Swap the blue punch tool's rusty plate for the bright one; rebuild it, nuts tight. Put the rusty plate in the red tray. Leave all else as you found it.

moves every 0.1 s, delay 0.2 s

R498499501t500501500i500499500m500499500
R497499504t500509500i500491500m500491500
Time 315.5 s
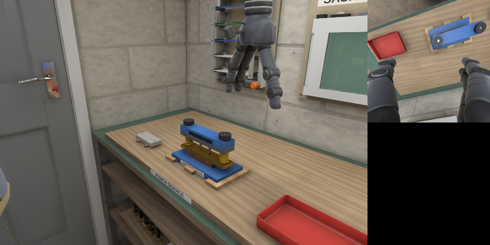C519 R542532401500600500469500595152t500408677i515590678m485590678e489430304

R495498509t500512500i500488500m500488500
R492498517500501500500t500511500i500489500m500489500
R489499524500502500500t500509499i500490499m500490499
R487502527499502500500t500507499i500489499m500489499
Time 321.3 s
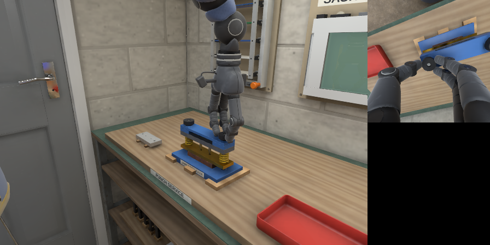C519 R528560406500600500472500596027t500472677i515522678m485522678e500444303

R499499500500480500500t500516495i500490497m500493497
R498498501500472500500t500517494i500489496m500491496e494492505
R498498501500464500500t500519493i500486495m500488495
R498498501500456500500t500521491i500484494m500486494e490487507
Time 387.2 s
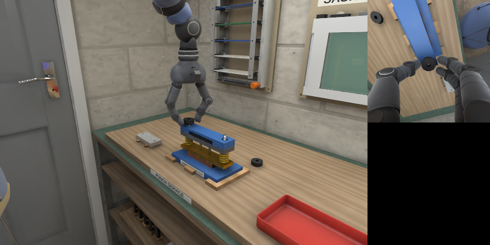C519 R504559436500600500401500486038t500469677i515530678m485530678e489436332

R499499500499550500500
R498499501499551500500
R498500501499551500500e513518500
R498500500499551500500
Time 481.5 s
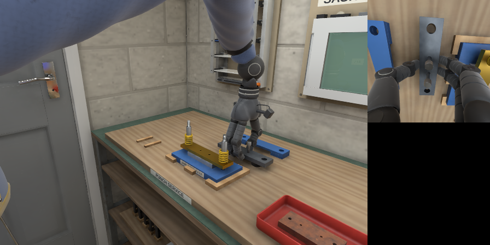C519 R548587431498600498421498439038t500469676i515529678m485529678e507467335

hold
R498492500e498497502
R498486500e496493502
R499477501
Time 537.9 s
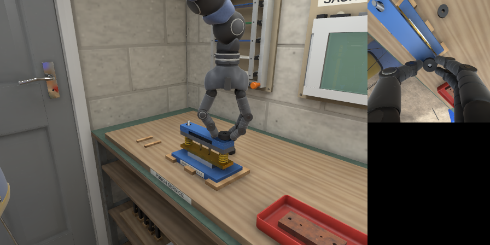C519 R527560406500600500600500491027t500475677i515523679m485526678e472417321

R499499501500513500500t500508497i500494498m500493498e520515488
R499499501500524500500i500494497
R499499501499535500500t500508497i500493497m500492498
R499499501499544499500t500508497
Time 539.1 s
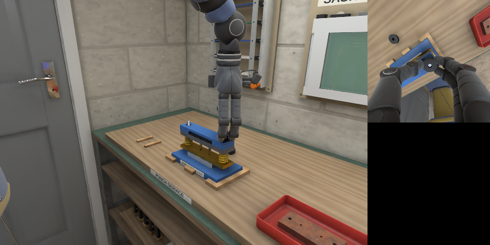C519 R528560406500600500490500401023t500477676i515521678m485524678e491433308

R498499500500551500500
R497498501499552500500
R497499501499552500500e512517497
R497499501499551500500
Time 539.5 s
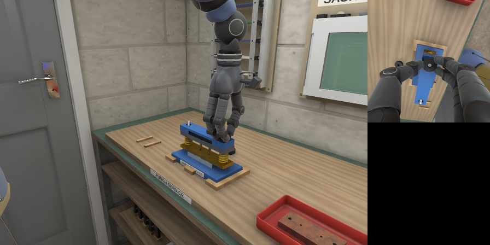C519 R528560406500600500418500442023t500476676i515521678m485524678e498442304

R497498501500551500500
R497498501500551500500e510516497
R497499501499550500500
R497499502499549500500
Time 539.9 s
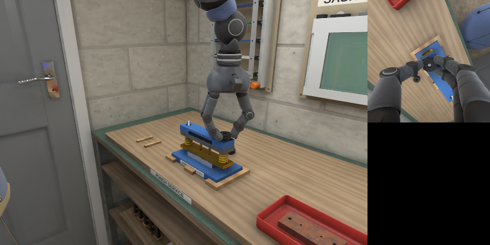C519 R528560405500600500400500505023t500476676i515521678m485523678e502447302

R497499502500549500500e509514498
R497498502500549500500
R497498502500549500500
R497499502500549500500e508514500
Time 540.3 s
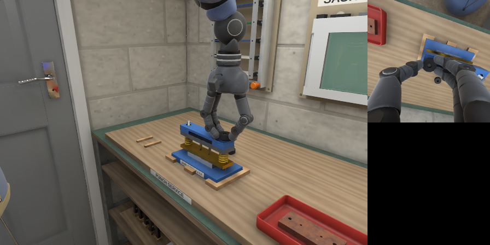C519 R528560405500600500429500570023t500476676i515521678m485523678e505452300

R497499502499549500500
R497498503499549500500
R498499502500548500500e506512500
R498499502500546500500e498497501
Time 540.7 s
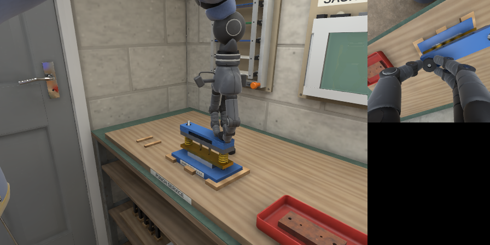C519 R527560405500600499493501600023t500476677i515520678m485523678e508457300

R498498502500546500500e497495502
R498498503500547500500
R498499502500545500500e506511499
R498498502500529500500
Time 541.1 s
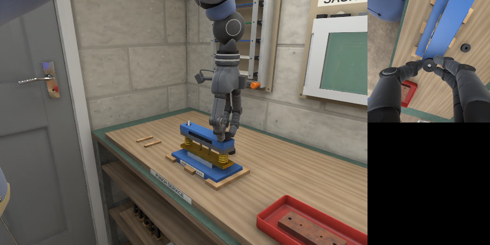C519 R527560405500600500565500576023t500476676i515520678m485523678e509459300

hold
hold
hold
Rt500506498i500496499m500496499e499498501
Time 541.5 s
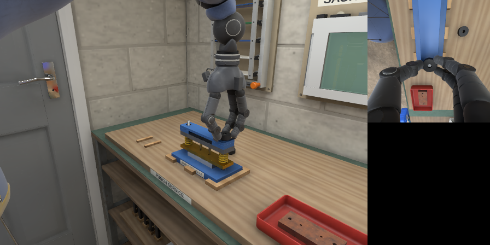C519 R527560405500600500583500556023t500476676i515520678m485524678e509460300

Rt500499500i500499500m500499500e496493502
R498499501500496500500t500498500i500501500m500502500e495491502
R498499501500491500500t500497500i500503500m500503500e497494502
R499499501500479500500t500497500i500504500m500504500
R499499501500467500500t500495500i500508500m500505500
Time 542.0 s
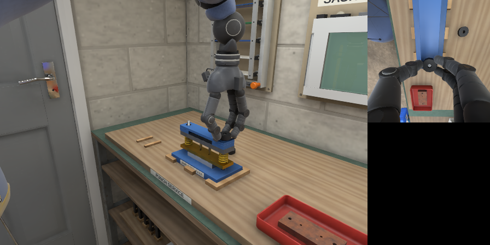C519 R527560406500600500582500558026t500474677i515521678m485524678e508457300

R499499501501458500500i500506500m500504500
R499498500501453500500m500502500
R500498500500450500500e494490503
R500498500500450500500m500499500
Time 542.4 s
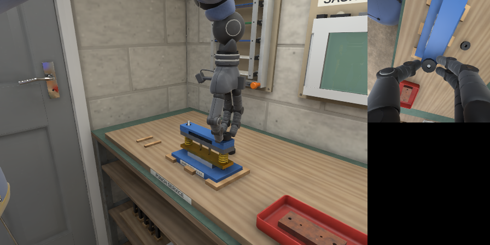C519 R527560406500600500550500587036t500470677i515528679m485530678e506455300

R500499501500450500500e492488504
R499499501500450500500
R499498500500451500500e492487504
R499498500501451500500
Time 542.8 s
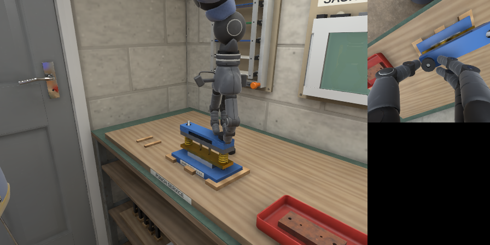C519 R527560406500600500478500598038t500469677i515529678m485530678e503450302

R499498501501450500500e491487504
R499500501500450500500
R499498501500450499500
R499498501501450500500e490486505
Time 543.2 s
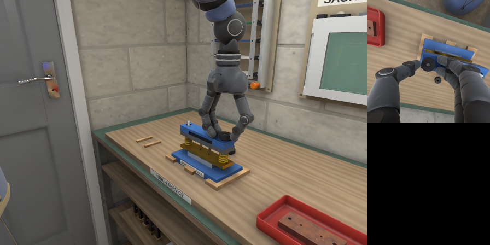C519 R527560405499600500419500558038t500469677i515529678m485529678e499444303

R499498500501449500500
R499499501500448500500
R499499501500448500500e488487509
R499499501501448500500
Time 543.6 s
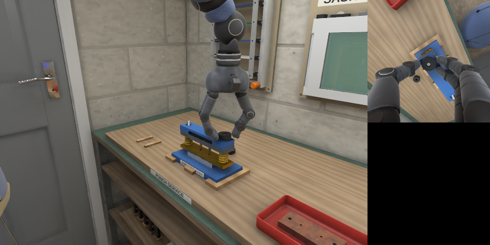C519 R527560406500600500401500487038t500469677i515529678m485529678e494437306

R499498501501448500500e486485508
R498498501500448500500
R498498501500448500500
R499499500501448500500
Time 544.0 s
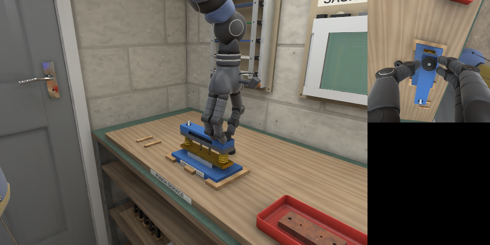C519 R528560406500600500438500422038t500469677i515529678m485529678e488430309

R499498500501448500500e485487511
R498498500501448500500
R498498501500448500500
R499499500500447500500e484488515
